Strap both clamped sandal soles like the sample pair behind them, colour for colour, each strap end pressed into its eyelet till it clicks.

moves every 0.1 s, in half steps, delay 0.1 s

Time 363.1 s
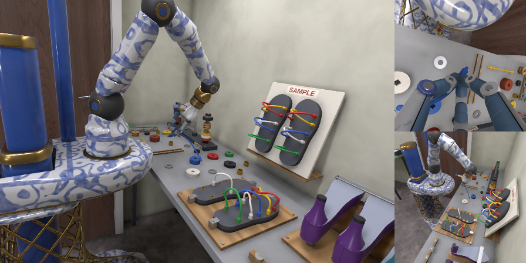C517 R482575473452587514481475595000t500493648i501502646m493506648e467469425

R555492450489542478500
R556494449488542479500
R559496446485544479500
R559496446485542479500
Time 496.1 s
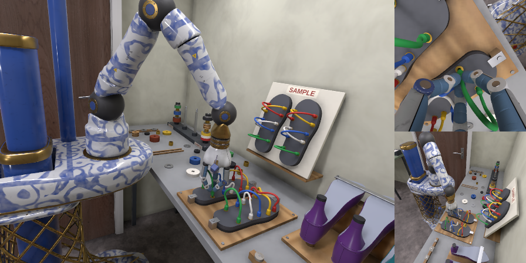C517 R520600410499600504425497566002t500492646i511505647m493504647e470473409

R499510498500500497500
R499512498496500493500
R497512500493500488500
R498514501489500483500
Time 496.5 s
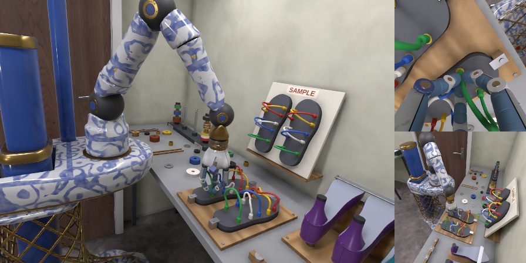C517 R520601410503600502425501566002t500493646i511505647m493504647e470473409

R497518500489500483500
R499532498494500489500
R502544499
R500542500500500500500
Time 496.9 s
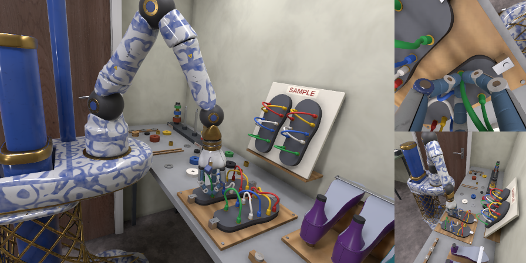C517 R520603409513599496425512565002t500493645i511505647m493504646e469471414

hold
hold
hold
R499516498501500502500t500504499i491497498m506498498
R500494500500502500500t500497500i498502500m499503500
